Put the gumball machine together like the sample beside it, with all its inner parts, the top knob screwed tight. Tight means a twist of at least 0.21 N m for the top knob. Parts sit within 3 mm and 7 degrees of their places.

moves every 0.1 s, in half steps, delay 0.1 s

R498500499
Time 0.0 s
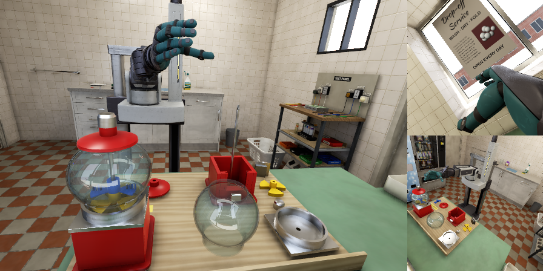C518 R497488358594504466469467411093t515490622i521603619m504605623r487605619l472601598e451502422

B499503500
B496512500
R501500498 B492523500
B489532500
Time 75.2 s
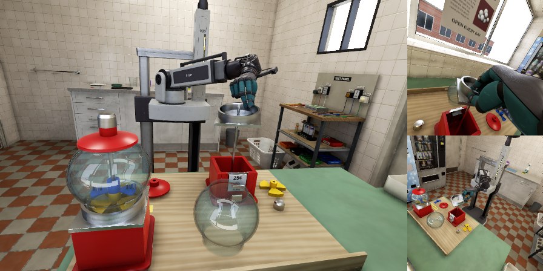C518 R537526405507586450446461426001t519543620i522563623m507557622r492529564l483531556e528498470

hold
hold
R496508500
R496522500
R496536500
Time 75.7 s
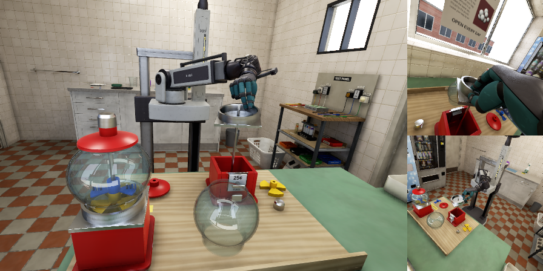C518 R537528405507586450446461426001t519543620i522563623m507557622r492529564l483531556e527500470

R496548500t499522488i499486496
R498552499
R498554499
R497554501
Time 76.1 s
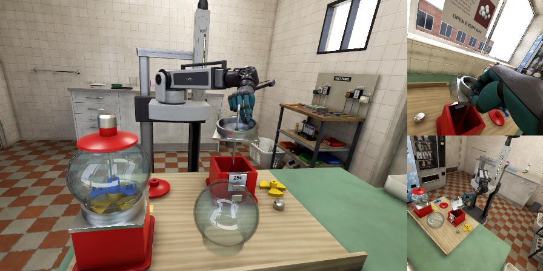C518 R537540405507586450446461426002t519543620i523563623m507557622r492529564l483531556e527510471

R497554501
R500552500
R500552500
R497550501
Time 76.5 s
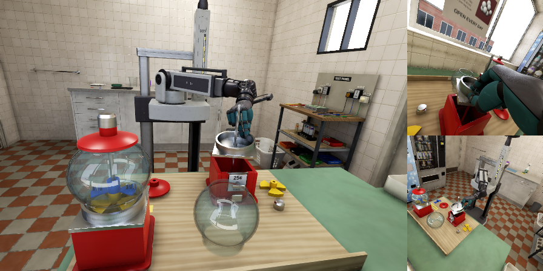C518 R537554406507586449446461426001t519543620i523563623m507557622r492529564l483531556e527520471

R497546501t498522488m498486492
R497534501
R500522500
R500518500
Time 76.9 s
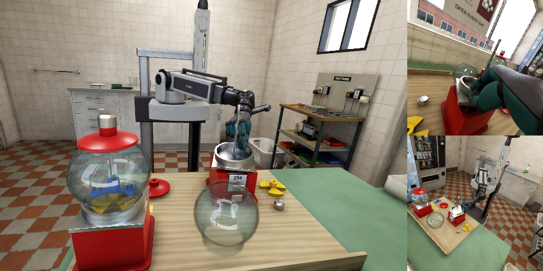C518 R537561406507586449446461426001t518543620i523562623m507557622r492529564l483531556e527527471

R498516499
R498514499
R498514499
hold
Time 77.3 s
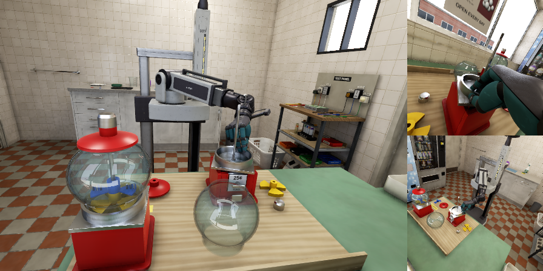C518 R537565406506586449446460426001t518543620i523561622m507557621r492529564l483531556e528530471

R496502498i499488497m498485492
hold
hold
hold
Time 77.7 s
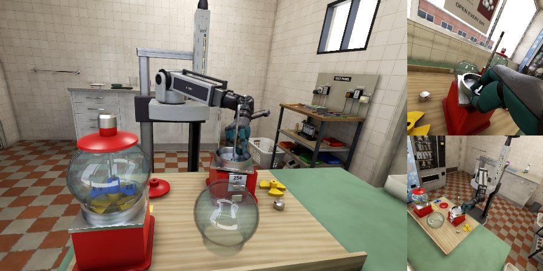C518 R536565406506586449446460426001t516543620i523561623m501556621r492529564l483531556e527530471

Rt501523487m504485491
hold
hold
R499502497t499512495i499494499m500492496r500500499
Rt499500500i499500500m497500500r500500499
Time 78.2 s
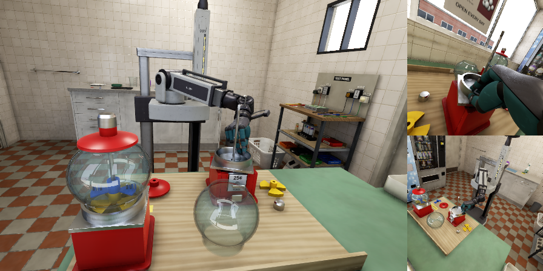C518 R536565406506586449446460426001t518543620i524561623m506556621r492529564l483531556e527530471

R499500497i499501500m497501500r499500500
Rt499499500r499500500
Ri500501500m499500499r500500499
Rt499499500m500501500r501500500
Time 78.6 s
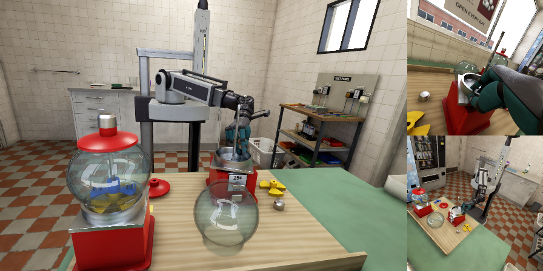C518 R537565406506586449446460426005t517541620i523564623m502559621r492529564l483531556e528530471

Rt499495500i500505500m499505500l500500501
Rt498487501i501510500m501510501r499501506l500500502
Rt497484501i501506500m502508501l500500508
Rt497483502i500501500r499501509l500501510
Rt497484502i500497499m503500500r500501504l500501509
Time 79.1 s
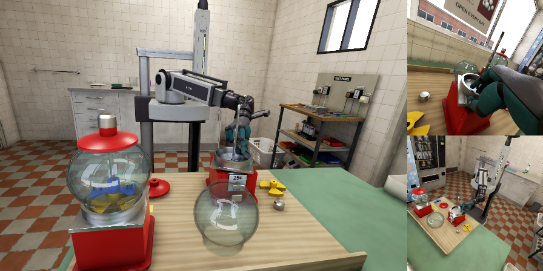C518 R536565406506586449446460426021t516533619i524571624m504568623r492530572l483531563e528530471

Rt497485502i500497499m502500500r500501503l500501506
Rt497485503r500501503
Rt497485504i500499500r500501503
R499506497504502500500t496484504l500501502
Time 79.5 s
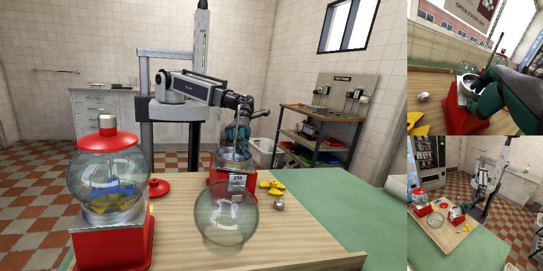C518 R536564406506586449446460426022t516530619i524568623m506567623r492531577l482532569e528530471

R500506496512506502500l500501502
R501506494519510503500t496484504
R503506495522514505500t496483504
R503506495526514507500t496483504
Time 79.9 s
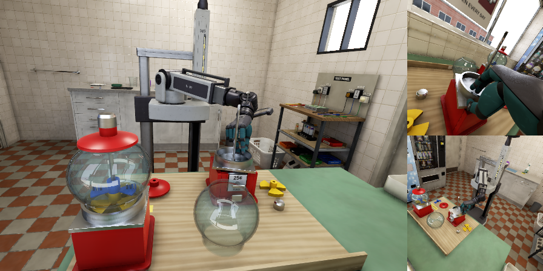C518 R537564406500592462441469426022t515530621i524567623m506567623r492531578l482532570e532525466

R503508495526514507500t496482504
R503508495526514507500t497482504
R501508494528514508500t497481503
R501508494526514507500t498481503
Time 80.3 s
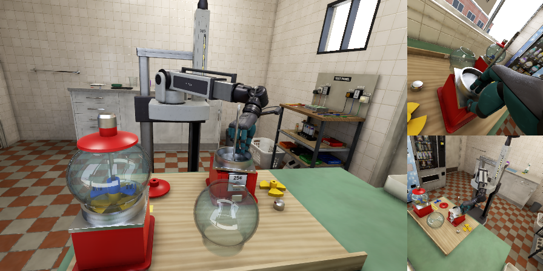C518 R537564406493597478435479427024t514528622i524567623m506567623r492532578l482532570e538520457

R501510494521512507500
R500510496513508505500t498483502
R501510498
R501510498502502501500
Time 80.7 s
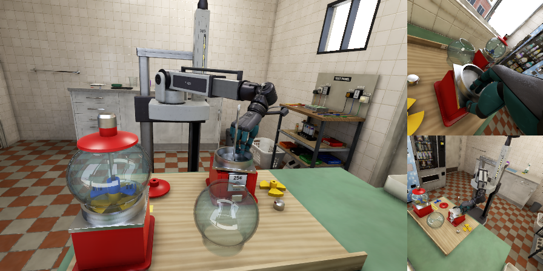C518 R537564405489599489431485429026t514526622i524567623m506567623r492532578l482532570e541518451

R500510500502500501500
Rt499486502
hold
Rt500487502
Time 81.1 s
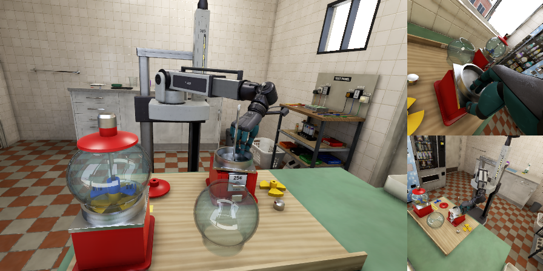C518 R537564405489599490431485429027t514525623i524567623m506567623r492532578l482532570e541518451

Rt500488502
Rt501488502
Rt501489502
hold
Rt501490501
hold
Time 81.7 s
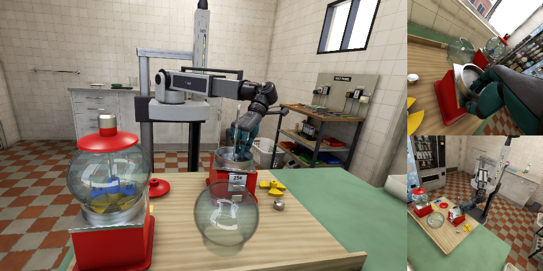C518 R537564406489599490431485429027t515525623i524567623m506567623r492532578l482532570e542518451

Rt500491501
Rt500491502
Rt500497501i500498500m500499500
R499506497t500503500i500495500m500496500
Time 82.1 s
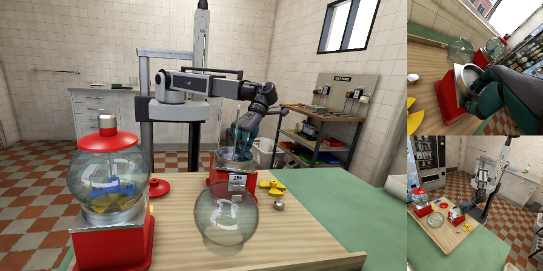C518 R537564406489599490431485429026t515525622i524567623m506567623r492532578l482532570e542518451

R499504497t500504500i500495500
Rt500504500i500495499m500496500
Rt500505500i500495499m500496500
Rt500504500m500496500
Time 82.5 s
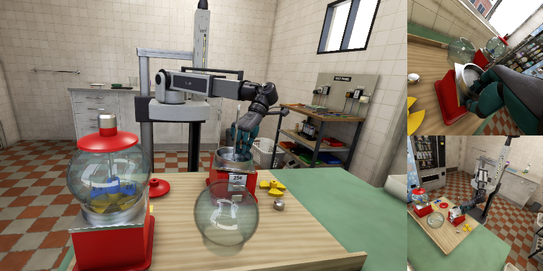C518 R537564406489599490431485429016t515530622i524560622m506562623r492532578l482532570e542518451

Rt500504500i500499500m500496500
Rt500504500i500504501m500496500
Rt500504500m500501500
Rt500504500
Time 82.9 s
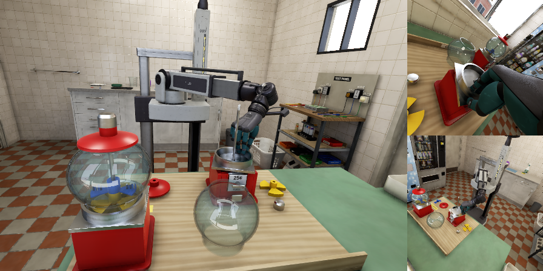C518 R537565405489599490431485429011t516535622i524563623m506560623r492532578l482532570e542518451

Rt499504500
Rt499504500
Rt500504500
R496500500500496500500t500504500
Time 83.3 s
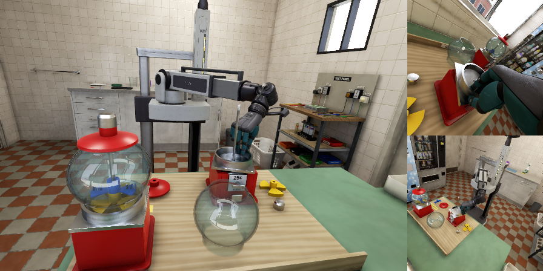C518 R537565406489599490431485429007t515540622i524564623m506561623r492532578l482532570e542518451

R493500501500492500500
R492500503500488500500t500500499i500498500m500499500
R490500502500484500500t501508496i499494499m500495498r500499498l501500499
R488500501500482500500t502515493i499490498m500491497r500499496l501499496
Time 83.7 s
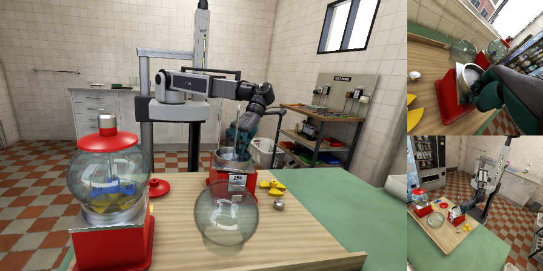C518 R536565406490599489438485423004t515541621i523561623m506561623r492531578l482532570e538518454

R487500502500482500500t502516493i499491498m500492497
R487500502500482500500t502517492m499492497r500499496l501499496
R488500501501484498500t502518491m499492496r500499496l501500496
R491500500501488498500r500499496
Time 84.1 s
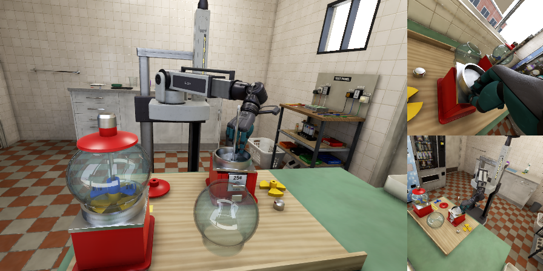C518 R534565407492599488449485416002t516542621i524559622m506559622r492530573l483531564e532518457

R491502500500490500500r500499496l501500496
Rr500499496l501500496
R495502497500498500500
Rr500499496l500500497
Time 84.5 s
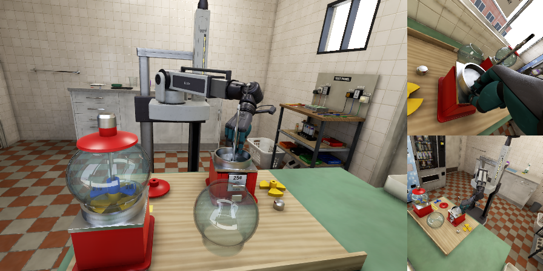C518 R533565407492599488453485413002t516542621i524558622m506559622r492529569l484531559e530518458

hold
R497500496500500500500t502518491r500500496l500500498
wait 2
R496500498500496500500r500501497
R494500499500492500500
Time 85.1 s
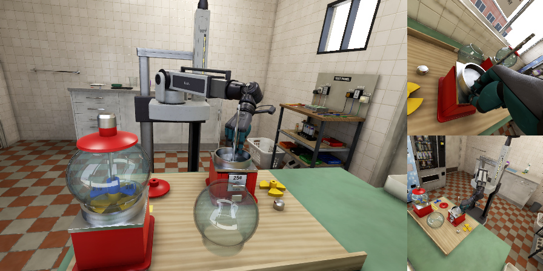C518 R533565407492599487454485413002t516542621i524558622m506559622r492529565l483531556e529518459

R493500501500490500500
R495498502500492500500
R496500500500494500500
hold
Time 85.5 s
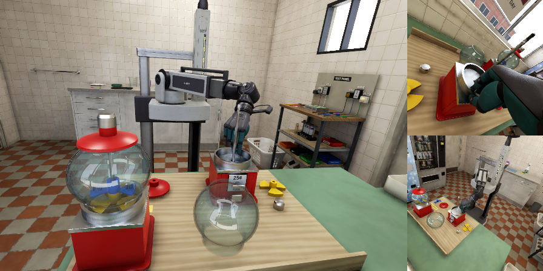C518 R532565408493599487459485410002t515542621i524559622m506559622r492529564l483531556e527519460

R496502498
R496504498
R496508498
R496508498
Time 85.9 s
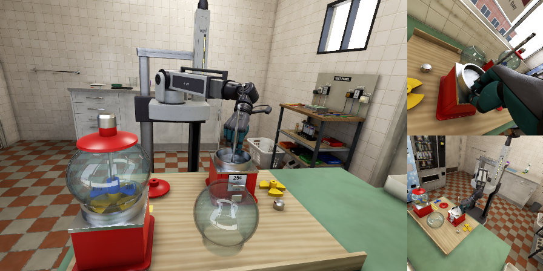C518 R532566408493599487460485409002t515542621i524559622m506559622r492529564l483531556e527519460

R498504499
hold
R497504496
hold
Rt501517493i499493498
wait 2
Rt501509496i499496499m500496498r500500499
R496502498t500500499i499500500m500499500r500499500
Rt500499500i500501500m500501500r499500500
Rr500501500
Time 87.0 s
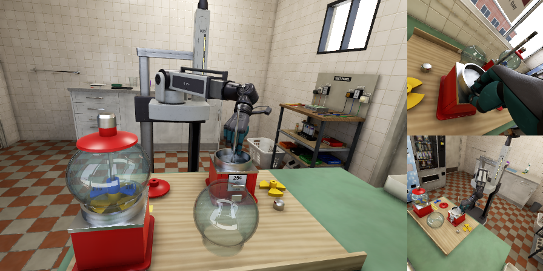C518 R532566408493599487460485409004t516541621i523560622m506560622r492529564l483531556e527520460

Rt500499500i500501500m500501500r500501500
R499500497t500498500m500501500l500500501
R500486500t499494500i500505501m500505500r500500501
R502468505t499487500i500508500m500509500r499500507l500500506
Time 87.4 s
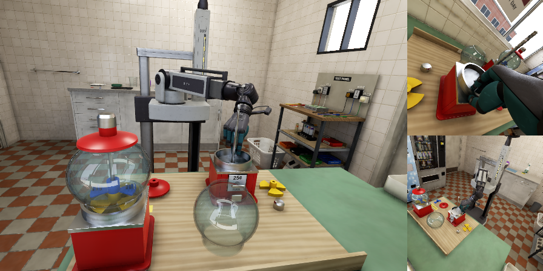C518 R532565408493599487460485410009t515538621i523562623m506562622r492529565l483531557e527519460

R510452516501500498500t500486500i500510500m500511500r499501506l500500509
R523448521500502496500t500486501i500511500m500512500r499501506l500499508
R548466503498512490500i500507500m500507500r500502505l500501506
R572490479498522483500r500501503l500502504
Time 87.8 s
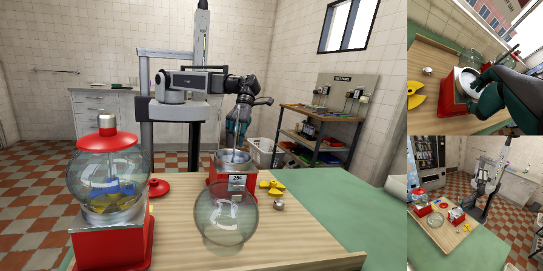C518 R536556412495599487458486410036t515523622i523574623m506575623r492530573l482531565e532511462

R588504465496526478500m500499500r500501503l500502504
R590510461494526477500
R582518464491526477500r500500502
R569530471491526477500
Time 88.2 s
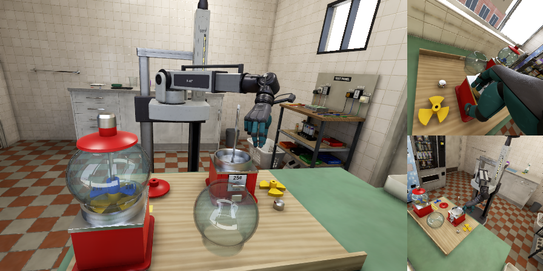C518 R556557404508598482439491421040t515520622i523575623m506575622r492532577l482532569e550512454

R545554483491526477500l500500501
R521576491489526478500l500500501
R504586497488524480500l500500501
R497580501490520484500l500500501
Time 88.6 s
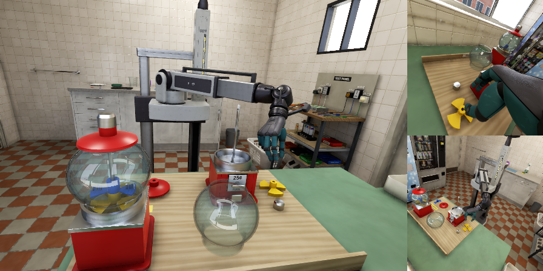C518 R565573401520593470422496437040t515520622i523575623m506575622r492532578l482532570e556526453

R497560501493516487500
R498540499496510491500
R498518499
R498504499501502498500
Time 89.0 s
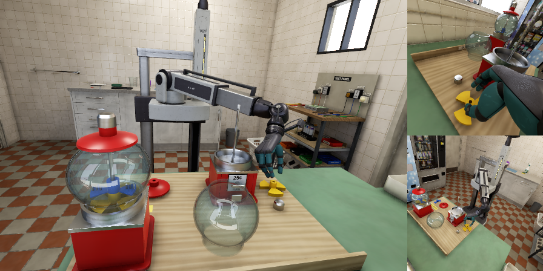C518 R565583401523591465417499444040t515520622i523575623m506575622r492532578l482532570e556535453

hold
hold
hold
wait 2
R498510499
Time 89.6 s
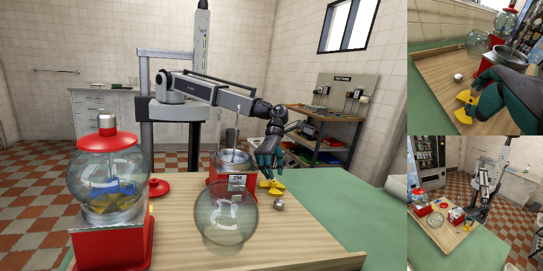C518 R565583401523591465417500444040t515520622i523575623m506575622r492532578l482532570e556535453

R498522499
R498526499
R496526498
R496524498
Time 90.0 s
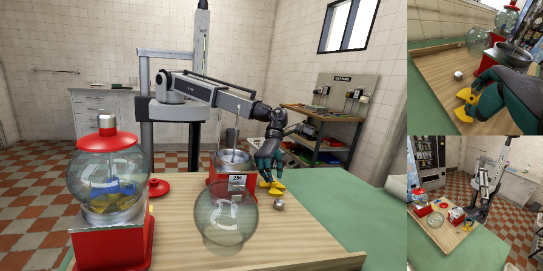C518 R565587401523591465417500444040t515520622i523575623m506575622r492532578l482532570e556539453

R498520499
hold
hold
R498500499
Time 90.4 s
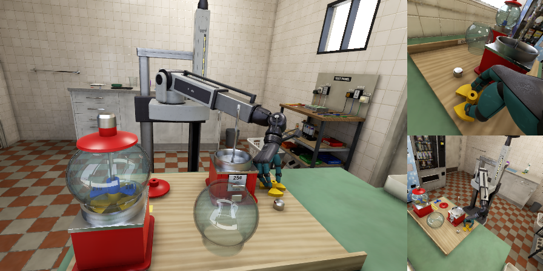C518 R565591401523591465417500444040t515520622i523575623m506575622r492532578l482532570e556541453

hold
hold
R499500497
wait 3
Rt500504500i500498500m500497500
Rt500505500i500496500m500496500
Rt500505500m500496500
Rt500505500i500496500m500496500
Rt500504500i500496500m500496500
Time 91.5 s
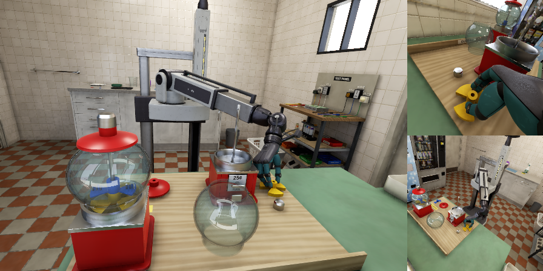C518 R565591401523591465417500444030t515526622i523571623m506570622r492532578l482532570e556541453

Rt500504500m500496500
Rt500504500i500496500m500496500
Rt500504500i500496500m500496500
Rt500505500i500496500m500496500
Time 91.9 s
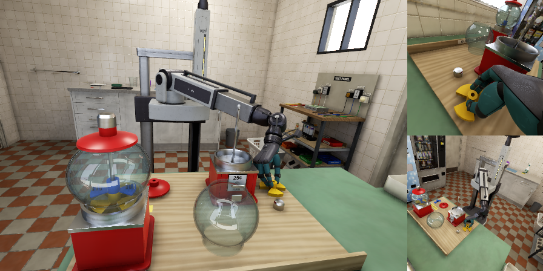C518 R565591401523591465417500444021t515530622i523567623m506566622r492532578l482532570e556541453

Rt500505500i500496500m500496500
Rt500502499i501500500m501500500
Rt501507497i500497499m500498499r500499498l501500499
Rt501513495i499494499m499495498r500499496l501499496
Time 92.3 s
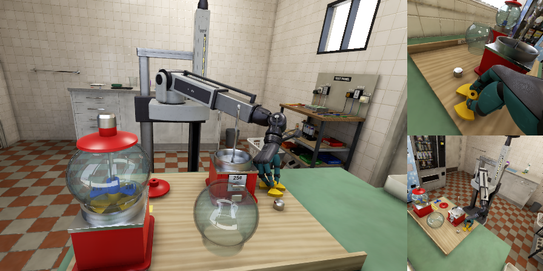C518 R565591401523591465417500444018t515531622i524565623m507564623r492532578l482532570e556541453

Rt501515494i498492498m499492497l502499496
R498490499r500499496l502499496
R498474499500498500500t502514495i499492498m500492497r500499496l502500496
R501450498r500499496l501499496
